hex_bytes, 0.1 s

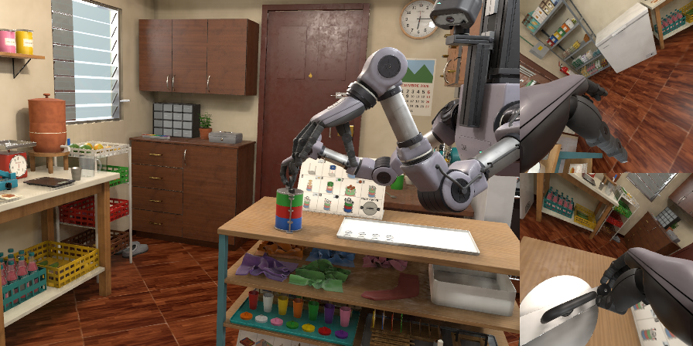R 140 391 1973, 0 100 0, -65 0 76, 22, tips 15 28 125, 22 65 125, 5 66 126, -12 43 56, -28 40 50. L 144 143 971, 0 100 0, 100 0 1, 96, tips 15 12 123, 26 -105 124, 5 -106 125, -16 -106 122, -40 -102 103. Base. Camera 1357, 1 18 98, 100 -4 0

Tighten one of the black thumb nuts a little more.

7F67FC7FA7F97F3550B258027CB7FD8008367FD80083B807800800800800800800800800800800800800000800800800800800800800800800800800800800800800800800800
